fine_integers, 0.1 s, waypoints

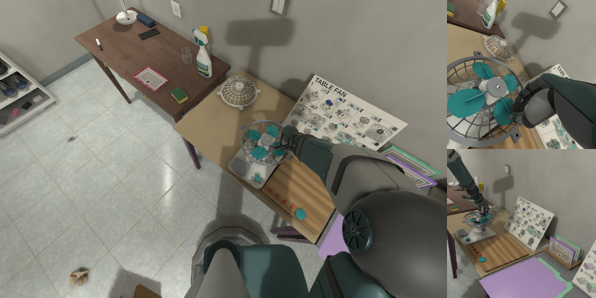R 188 568 214, 2 -1 -100, 21 98 0, 23, tips 15 26 124, 21 64 125, 4 65 125. Base. Head 90 65. Camera -60 234 884, 0 42 -91, 100 0 0
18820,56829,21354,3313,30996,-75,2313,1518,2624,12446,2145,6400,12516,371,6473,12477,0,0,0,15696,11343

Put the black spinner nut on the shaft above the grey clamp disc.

13824,60334,21854,2587,31070,54,947,1624,4097,12059,2082,5449,12229,391,6075,12334,3,1,14,15655,11340
